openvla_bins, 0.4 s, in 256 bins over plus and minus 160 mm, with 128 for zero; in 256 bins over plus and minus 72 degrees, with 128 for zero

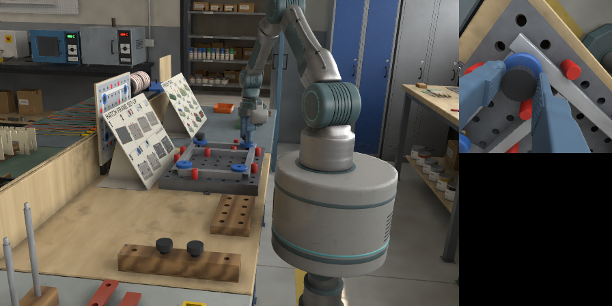R 80 -57 1810, -2 95 31, 33 30 -90, 38. Base. Camera 598, 2 -95 -31

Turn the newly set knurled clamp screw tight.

115 127 131 126 214 156 77 128 128 128
